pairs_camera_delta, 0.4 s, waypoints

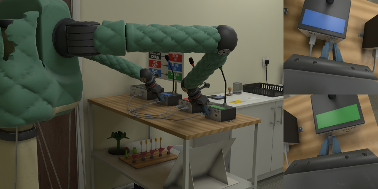R 354 96 2051, 50 71 49, 56 16 -81, 14. L 126 33 2376, 50 71 49, 56 15 -81, 14. Base. Camera 529, 0 -98 -19

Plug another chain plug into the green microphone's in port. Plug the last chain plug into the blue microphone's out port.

R: position x=+10 y=-2 z=+7 rotation rx=+0.4 ry=+0.1 rz=-0.6 grip=-14 | L: position x=+10 y=-1 z=+7 rotation rx=+0.3 ry=+0.1 rz=-0.5 grip=-14 | base forward=+0 left=+0 turn_left=+0.0
